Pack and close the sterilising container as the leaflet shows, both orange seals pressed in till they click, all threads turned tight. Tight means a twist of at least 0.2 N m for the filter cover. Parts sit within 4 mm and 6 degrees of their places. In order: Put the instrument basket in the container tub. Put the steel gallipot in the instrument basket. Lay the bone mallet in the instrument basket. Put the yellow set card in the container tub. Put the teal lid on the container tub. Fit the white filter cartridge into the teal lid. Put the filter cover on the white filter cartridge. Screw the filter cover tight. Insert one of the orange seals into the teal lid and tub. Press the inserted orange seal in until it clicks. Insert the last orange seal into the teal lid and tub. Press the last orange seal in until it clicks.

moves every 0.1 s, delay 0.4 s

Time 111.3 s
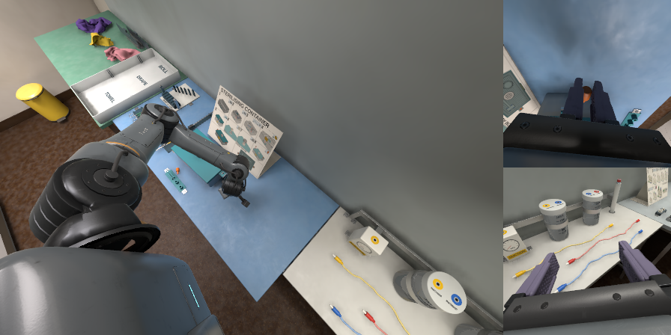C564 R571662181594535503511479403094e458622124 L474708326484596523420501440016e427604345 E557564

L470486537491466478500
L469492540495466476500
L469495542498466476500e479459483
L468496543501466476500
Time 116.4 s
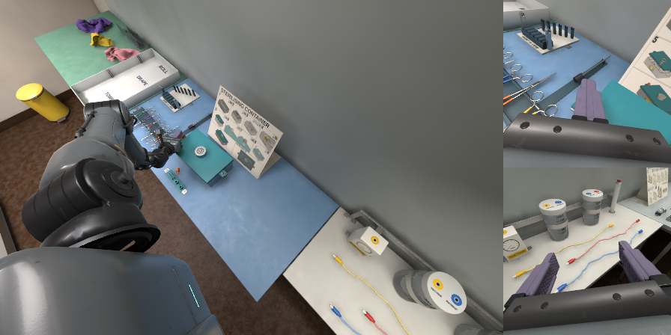C564 R571663181594535503511479403094e458622124 L408701403518535592598500481000e404601338 E557564

L500507498
L500503499500500501500
hold
L501502498499500500500
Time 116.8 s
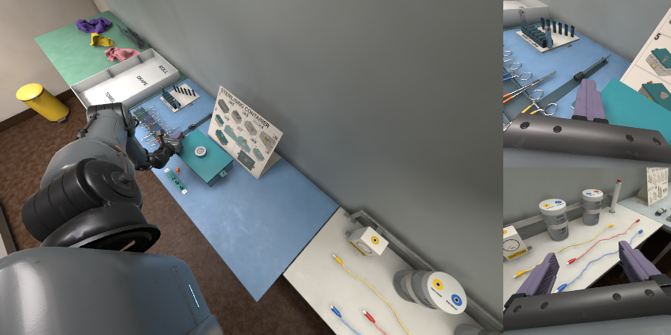C564 R571663181594535503511479403094e458622124 L408703403518535592598500481000e405603337 E557564

hold
L501503499
L502507497
L503511494497501501500
L503514491
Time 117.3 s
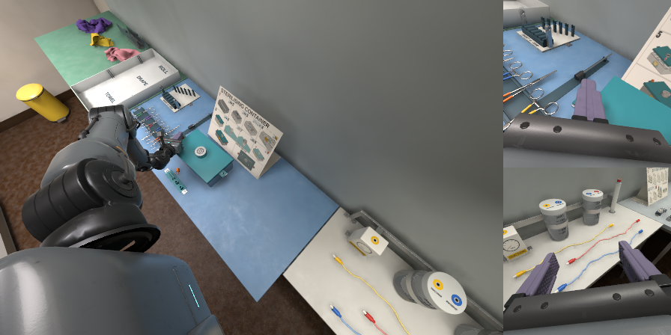C564 R571663181594535503511479403094e458622124 L408704403518535592598500481000e405604337 E557564

L503516490496501501500
L504517490
hold
hold
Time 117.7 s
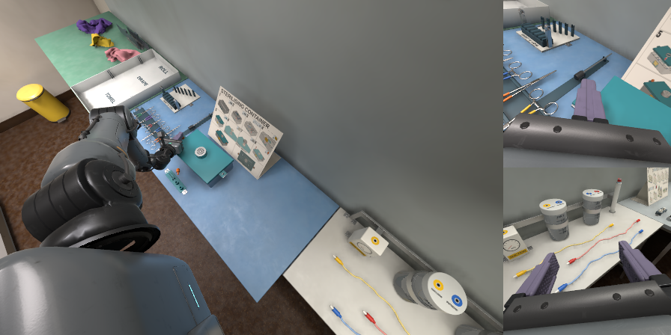C564 R570663181594535503511479403094e458622124 L408704403518534592598500481000e405605336 E557564

hold
L501507494496500501500
L500498498498499500500
L500489501
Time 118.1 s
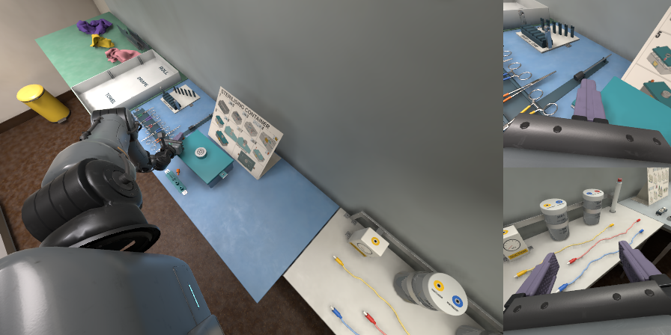C564 R570663181594535503511479403094e458622124 L409704403518533592598500481000e405606336 E557564

L499479501498500500528
L496473489495498501500
L495472473490494501500
L494481458487492501500
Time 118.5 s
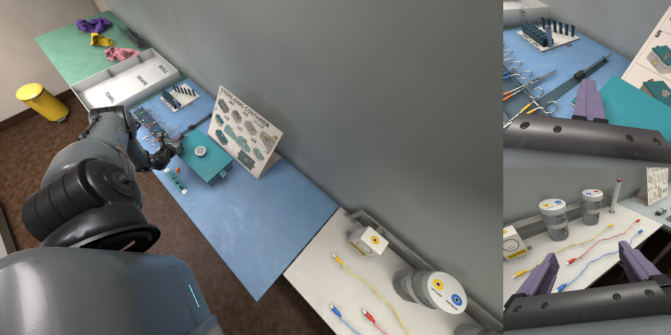C564 R571662181594535503511479403094e458622124 L409702403517534592598500482000e404603337 E557564

L493493448485491501500
L492507443483490501500
L492517445482490500500
L493532454483490499500
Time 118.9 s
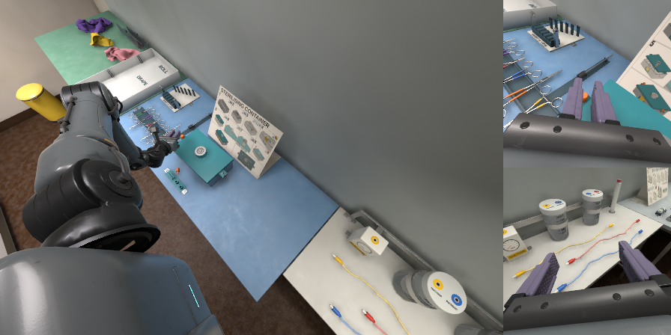C564 R570663181594535503511479403094e458622124 L406691393510546588599500489028e398584341 E557564

L494545463483490499500
L497551474484491499500
L498549485486492499500
L498539492490494499500
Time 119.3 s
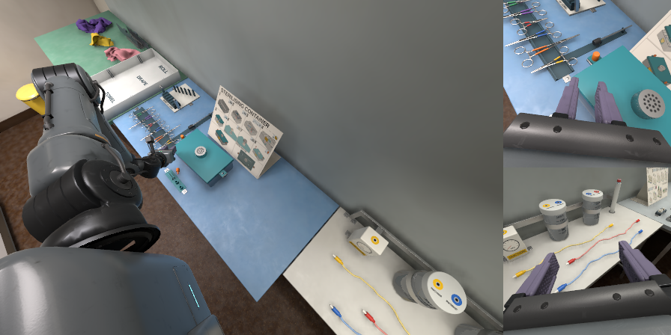C564 R571663181594535503511479403094e458622124 L403696372498565576600500502028e395577341 E557564

L499526496494496499500
L499513498497498500500
L500504500e504502502
hold
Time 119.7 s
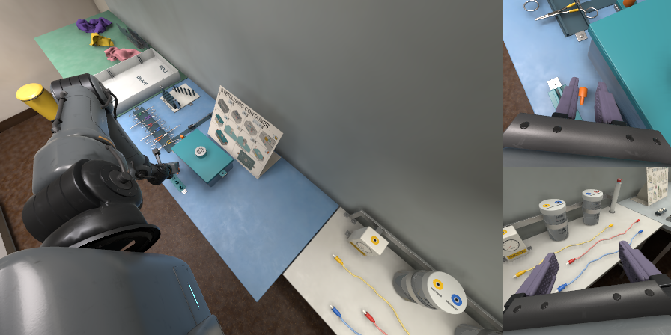C564 R571663181594535503511479403094e458622124 L402719362491580559599500516028e399586341 E557564

hold
hold
L499507502
L499514505499500500500
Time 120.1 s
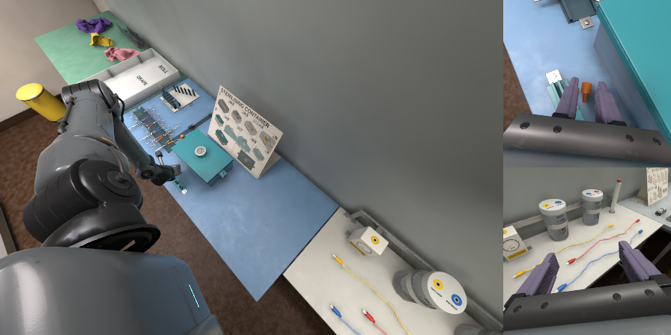C564 R571663181594535503511479403094e458622124 L402722362490582557598500518028e401588341 E557564

L500517505
L499514504
L500508502
hold
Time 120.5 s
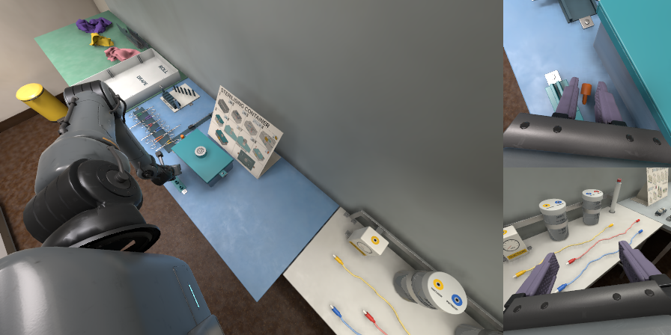C564 R571662181594535503511479403094e458622124 L401725363490582556598500518028e402591341 E557564

L500500500
L500500500500500500472
hold
hold
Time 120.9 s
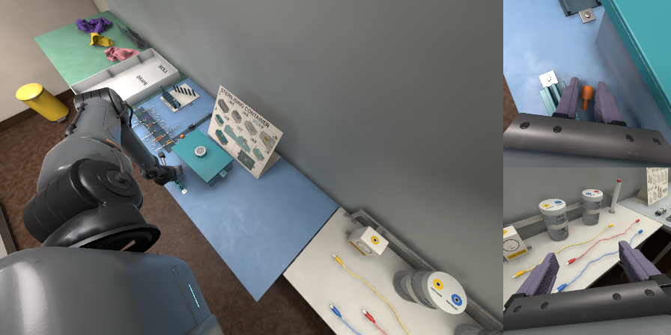C564 R571662181594535503511479403094e458622124 L401729364490582556598500518028e403594341 E557564

hold
hold
hold
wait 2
L500492500
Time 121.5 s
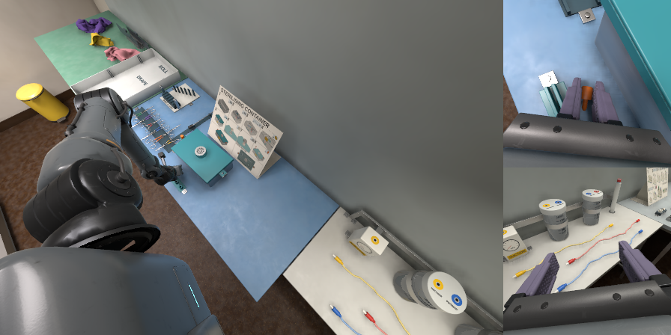C564 R571662181594535503511479403094e458622124 L401729364490582556598500518017e403594341 E557564

L501483497500498500500
L506476488500492500500
L513476475500485500500
L518484466500480500500
L521493461500477500500
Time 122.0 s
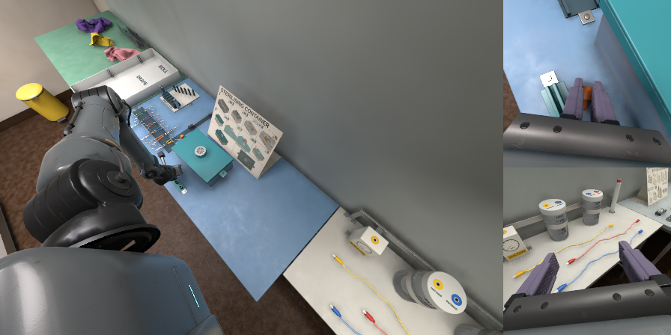C564 R571662181594535503511479403094e458622124 L401725363489582556598500519016e402591341 E557564

L521498460500477500500
L520500462500478501500
L519502464500478501500
L520506463500478501500e526542495
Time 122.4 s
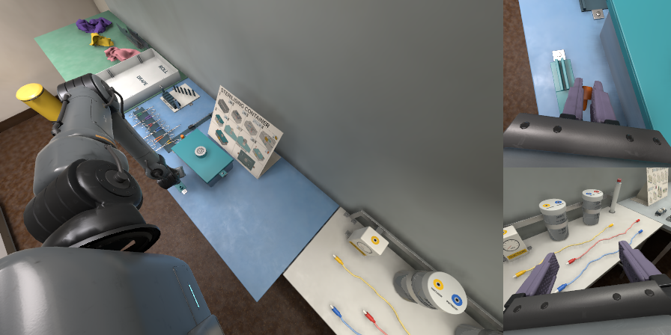C564 R570662181594535503511479403094e458622124 L407718352477582552591500541016e401586342 E557564

L519512462500478501500
L516516471500483501500
L507519484500490501500
L501518495
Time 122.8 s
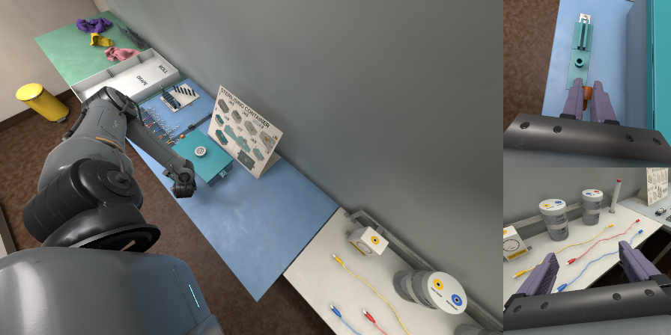C564 R570662181594535503511479403094e458622124 L416719333460583540570500571016e410600341 E557564

L500516499500499500500
L500511499
hold
hold
